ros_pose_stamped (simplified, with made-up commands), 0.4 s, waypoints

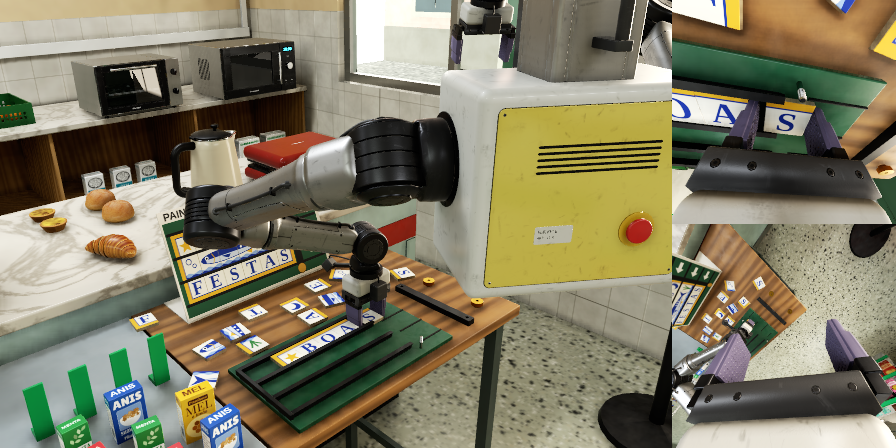R 507 -60 544, 21 0 -98, 0 -100 0, 94. L 351 211 25, 0 0 -100, 57 -82 0, 57. Base. Camera -724 388 697, 92 -10 -39, -12 -99 -2
right_pose: {position: {x: 0.5071, y: -0.0598, z: 0.5439}, orientation: {x: -0.995, y: -0.001, z: -0.103, w: 0.000}}
right_gripper: {position: 0.0940}
left_pose: {position: {x: 0.3509, y: 0.2111, z: 0.0246}, orientation: {x: -0.954, y: -0.298, z: 0.001, w: 0.000}}
left_gripper: {position: 0.0565}
base: {forward: 0.0000, left: 0.0000, turn_left: 0.000}

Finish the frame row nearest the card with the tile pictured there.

right_pose: {position: {x: 0.5071, y: -0.0599, z: 0.5435}, orientation: {x: -0.995, y: -0.001, z: -0.103, w: 0.000}}
left_pose: {position: {x: 0.3655, y: 0.2335, z: 0.0545}, orientation: {x: -0.954, y: -0.298, z: 0.000, w: 0.004}}
left_gripper: {position: 0.0605}
base: {forward: -0.0002, left: 0.0002, turn_left: -0.001}
